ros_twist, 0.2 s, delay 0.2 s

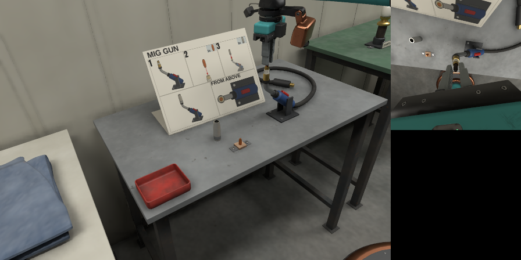R 679 90 238, 0 0 -100, 36 -93 0, 16. Camera 33 687 577, 74 -37 -57, -49 -87 -8

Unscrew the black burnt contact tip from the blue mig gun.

twist: {linear: {x: 0.000, y: 0.000, z: 0.000}, angular: {x: 0.00, y: 0.01, z: 0.14}}
gripper: {position: 0.000}
